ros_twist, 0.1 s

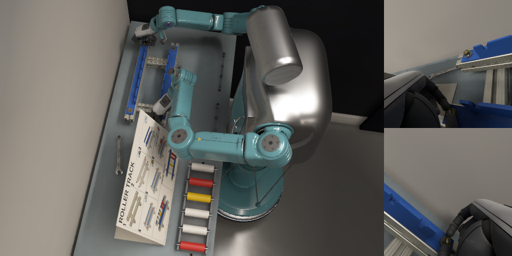R 523 -380 858, -1 0 -100, 99 -16 -1, 9, tips 18 30 106, 19 62 108, 7 45 63. L 424 -33 860, 0 0 -100, -74 -67 0, 2, tips 18 -34 106, 18 -58 107, 6 -44 71. Base. Camera 338 710 2365, -2 -42 -91, -100 -4 4

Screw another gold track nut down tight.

right_twist: {linear: {x: 0.002, y: 0.005, z: -0.005}, angular: {x: 0.02, y: 0.02, z: 2.08}}
right_gripper: {position: 0.008}
right_thumb: {thumb_x: 0.000, thumb_y: 0.000, thumb_z: 0.000}
right_index: {index_x: 0.000, index_y: 0.000, index_z: 0.000}
right_middle: {middle_x: 0.000, middle_y: -0.006, middle_z: 0.024}
left_twist: {linear: {x: 0.007, y: -0.005, z: -0.001}, angular: {x: 0.01, y: -0.01, z: -2.19}}
left_gripper: {position: 0.000}
left_thumb: {thumb_x: -0.007, thumb_y: 0.004, thumb_z: 0.011}
left_index: {index_x: 0.000, index_y: 0.000, index_z: 0.000}
left_middle: {middle_x: 0.000, middle_y: 0.000, middle_z: -0.009}
cmd_vel: {linear: {x: 0.000, y: 0.000}, angular: {z: 0.00}}
